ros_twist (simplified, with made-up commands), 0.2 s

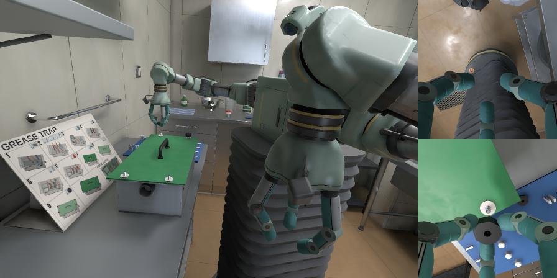R 453 -412 222, 0 1 -100, 24 -97 -1, 25, tips 0 -20 146, 18 11 146, -18 10 146. L 287 408 275, 0 0 -100, 99 -17 0, 34, tips 0 25 147, 21 -13 146, -22 -13 147. Base. Camera 469 618 492, -24 -92 -32, -97 23 7

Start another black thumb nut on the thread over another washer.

right_twist: {linear: {x: 0.001, y: -0.002, z: -0.052}, angular: {x: 0.00, y: 0.00, z: 0.00}}
right_gripper: {position: 0.011}
right_thumb: {thumb_x: 0.000, thumb_y: 0.000, thumb_z: 0.000}
right_index: {index_x: 0.005, index_y: -0.001, index_z: 0.004}
right_middle: {middle_x: 0.000, middle_y: 0.000, middle_z: 0.000}
left_twist: {linear: {x: 0.000, y: 0.000, z: 0.000}, angular: {x: 0.00, y: 0.00, z: 0.00}}
left_gripper: {position: 0.034}
left_thumb: {thumb_x: 0.000, thumb_y: 0.000, thumb_z: 0.000}
left_index: {index_x: 0.000, index_y: 0.000, index_z: 0.000}
left_middle: {middle_x: 0.000, middle_y: 0.000, middle_z: 0.000}
cmd_vel: {linear: {x: 0.000, y: 0.000}, angular: {z: 0.00}}
